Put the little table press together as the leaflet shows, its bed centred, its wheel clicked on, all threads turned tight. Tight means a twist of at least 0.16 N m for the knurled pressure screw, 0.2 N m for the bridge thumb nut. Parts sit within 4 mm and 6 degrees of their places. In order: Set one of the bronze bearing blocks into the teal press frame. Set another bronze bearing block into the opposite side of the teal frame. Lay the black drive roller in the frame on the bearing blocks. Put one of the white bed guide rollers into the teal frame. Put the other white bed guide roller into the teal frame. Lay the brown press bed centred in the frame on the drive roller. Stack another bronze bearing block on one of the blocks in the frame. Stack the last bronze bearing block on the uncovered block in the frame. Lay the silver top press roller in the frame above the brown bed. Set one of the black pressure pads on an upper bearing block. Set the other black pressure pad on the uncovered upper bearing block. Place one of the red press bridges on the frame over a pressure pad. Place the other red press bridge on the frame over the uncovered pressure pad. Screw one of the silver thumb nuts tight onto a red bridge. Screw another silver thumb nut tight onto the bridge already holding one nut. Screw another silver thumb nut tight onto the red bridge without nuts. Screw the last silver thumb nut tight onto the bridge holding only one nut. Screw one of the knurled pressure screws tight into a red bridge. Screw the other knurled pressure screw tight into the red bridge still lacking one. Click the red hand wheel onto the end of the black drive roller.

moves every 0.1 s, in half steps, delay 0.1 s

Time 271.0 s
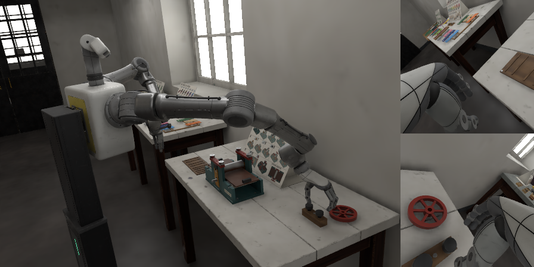C517 R605665527500600500581500441064t512511634i525591635m507591635r489591631e530556506 L428650688500600500513500401038t514476634i525422636m506422636r489422631e408532707

R495496504
R496496506
hold
hold
hold
R498512505t501504500i500496500m500497500r500497500
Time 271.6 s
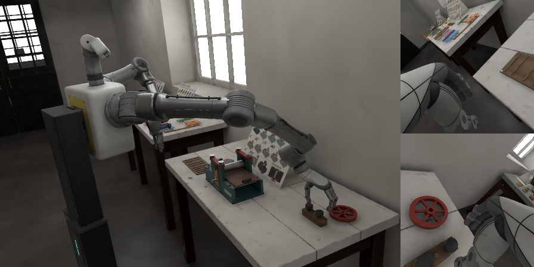C517 R606665527500600500581500441064t512511634i525591635m507591635r489591631e530556507 L428650688500600500513500401038t514476634i525422636m506422636r489422631e408532707

R501526511t501508500i500493500m500493500r500493500
R501534511t502511500i500490500m500490500r500490500
R502532508t502511500i500489500m500489500r500489500
R500530504t502510500i500489500m500489500r500489500
R497524503t501509500i500489500m500489500r500489500
